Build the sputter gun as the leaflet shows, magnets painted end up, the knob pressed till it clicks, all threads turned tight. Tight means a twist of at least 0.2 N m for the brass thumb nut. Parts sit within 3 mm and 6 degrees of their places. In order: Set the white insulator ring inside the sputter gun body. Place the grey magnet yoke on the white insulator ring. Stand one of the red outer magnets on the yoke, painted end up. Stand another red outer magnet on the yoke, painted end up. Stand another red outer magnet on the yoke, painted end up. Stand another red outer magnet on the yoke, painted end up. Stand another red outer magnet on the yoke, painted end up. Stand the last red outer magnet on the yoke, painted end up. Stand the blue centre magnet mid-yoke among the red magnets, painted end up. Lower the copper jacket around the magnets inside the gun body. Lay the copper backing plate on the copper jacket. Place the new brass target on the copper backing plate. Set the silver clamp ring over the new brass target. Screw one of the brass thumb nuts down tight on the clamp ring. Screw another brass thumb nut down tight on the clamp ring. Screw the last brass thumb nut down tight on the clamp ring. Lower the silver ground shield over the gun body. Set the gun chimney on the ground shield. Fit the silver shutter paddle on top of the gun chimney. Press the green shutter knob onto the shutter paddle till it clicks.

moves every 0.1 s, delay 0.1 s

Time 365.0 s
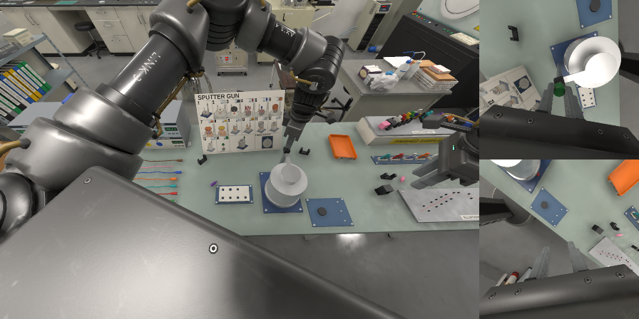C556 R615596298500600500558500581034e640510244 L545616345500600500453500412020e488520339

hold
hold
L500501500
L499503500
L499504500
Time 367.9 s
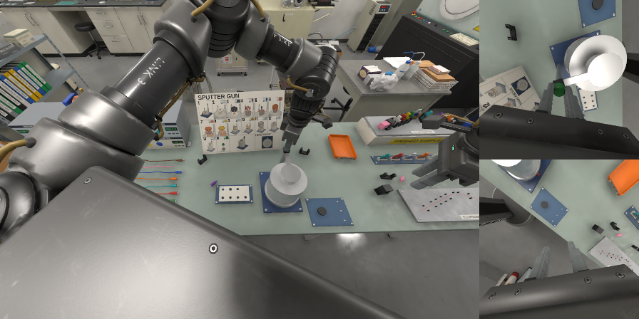C556 R615596298500600500558500581034e640510245 L545621345501600500453501412020e489523341

hold
hold
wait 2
L498508500
L498505500
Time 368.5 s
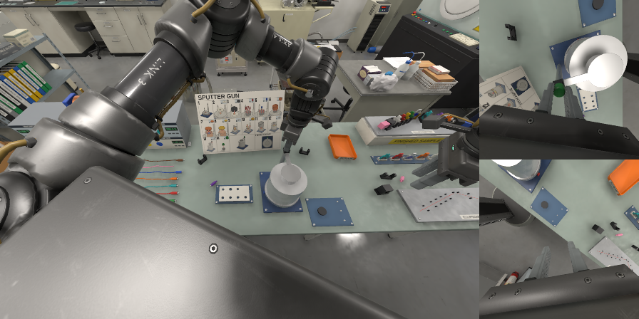C556 R615596298500600500558500581034e640510245 L545621345501600500453501412020e489524341

L499503500
L499501500500500501514e502496497
L499500500
L499500500
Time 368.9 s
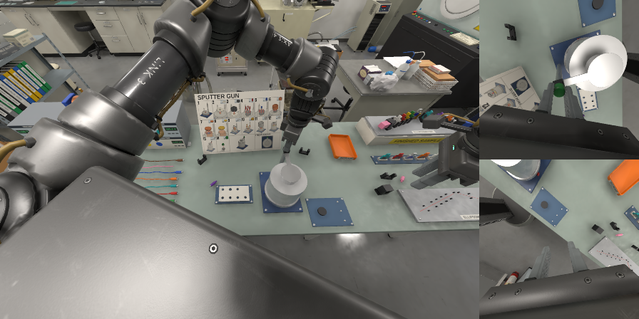C556 R615596298500600500558500581034e640510244 L545621345501600500453500412020e489523340

hold
hold
hold
R499500500500500500540 L499491500
R500500500500500500540 L497481500
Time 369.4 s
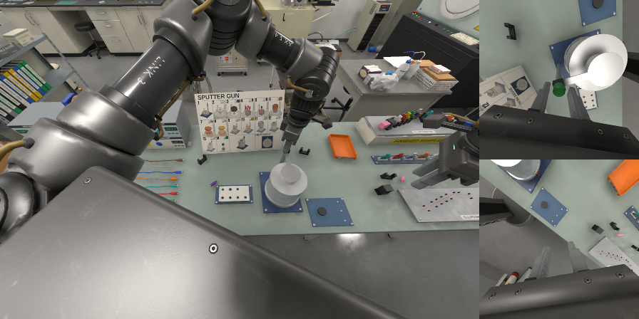C556 R615595298500600500558500581034e640510244 L544621345500600500453500412034e489522339

R500500500500500500540 L488476502
R500500499500500500533 L476477504
L463478507
L454480509499500500540
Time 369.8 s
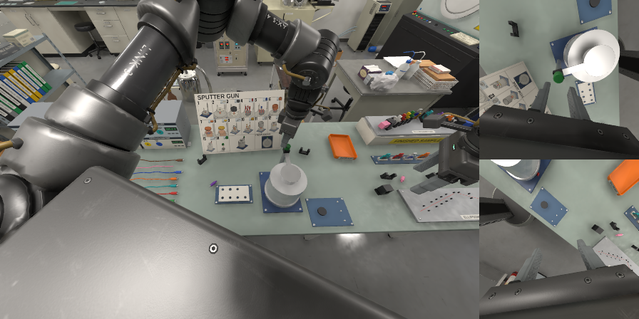C556 R615596298500600500558500581076e639510245 L539613346500600500453500412034e482516340

L449481510499500500540
L448481509500500500540
L451482508500500500528
L456483507
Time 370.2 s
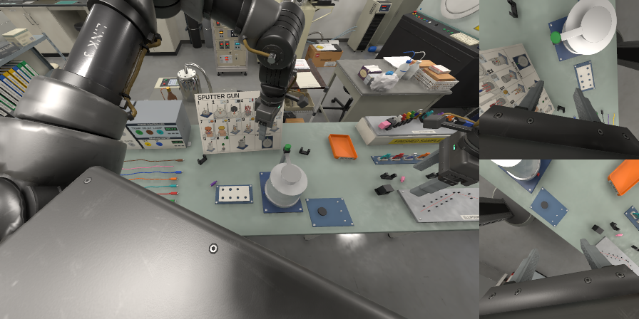C556 R615595298500600500558500581080e640510244 L520604349501600500453500412066e463508344

R500500500 L467488506
L478492504
L489496502e492494497
L497498501500500501500
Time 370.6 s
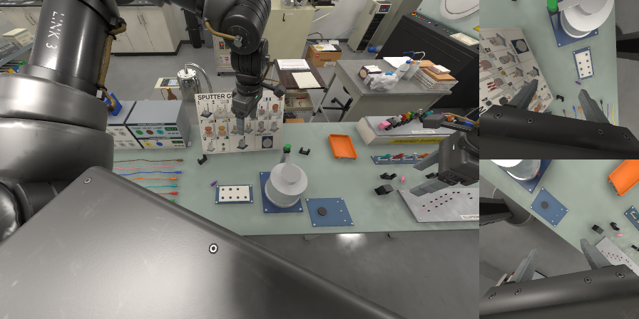C556 R615595298500600500558500581080e640510244 L505599351501600500453501412079e447505344

hold
hold
hold
hold
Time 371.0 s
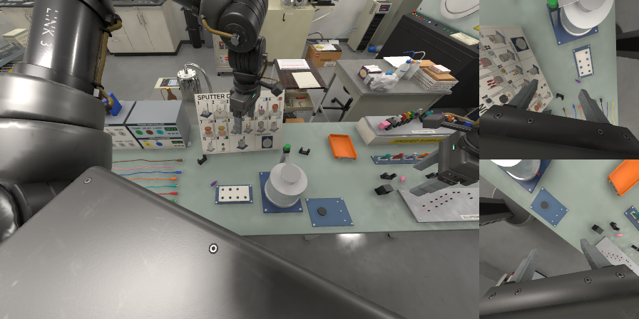C556 R615596298500600500558500581080e639510244 L504598352500600500453500412079e447503343

hold
hold
hold
hold
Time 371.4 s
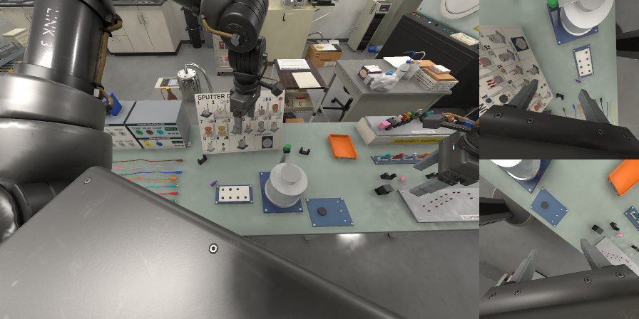C556 R615595298500600500558500581080e640510244 L504598352500600500453500412079e447503343

hold
hold
hold
hold
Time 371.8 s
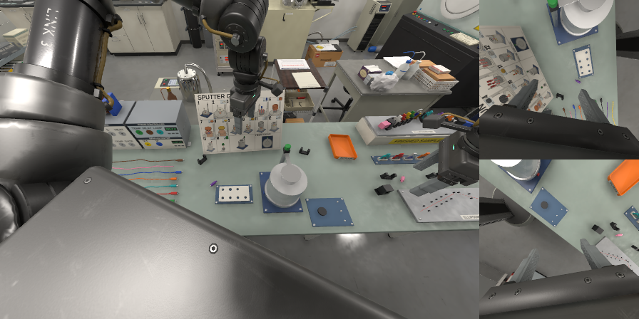C556 R615596298500600500558500581080e640510244 L504598352500600500453500412079e447503343

hold
hold
hold
hold
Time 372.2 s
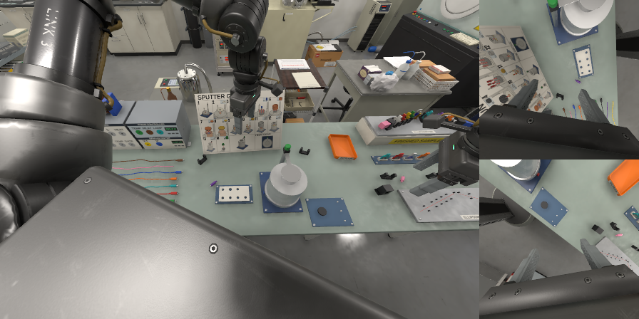C556 R615596298500600500558500581080e640510244 L504598352500600500453500412079e447503343

done
